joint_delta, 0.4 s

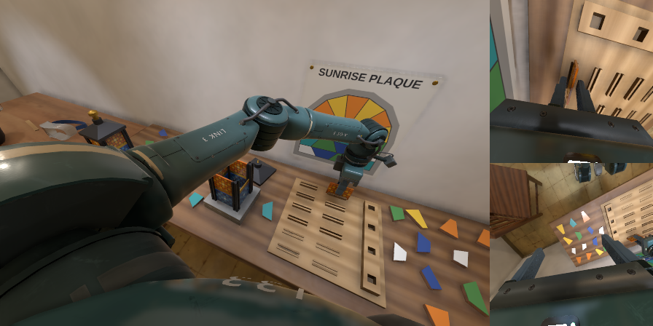R joints -14 131 35 104 -47 94 -147, 373 -303 393, 0 0 -100, 0 100 0, 110. L joints 86 3 -108 43 -79 75 -38, 595 60 50, -1 0 -100, -97 -23 1, 20. Torso joints 407. Base. Head 39 42. Camera 94 52 521, 57 46 -68, 63 -78 0

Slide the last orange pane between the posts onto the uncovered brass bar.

L494498498496498494500500 B500500500
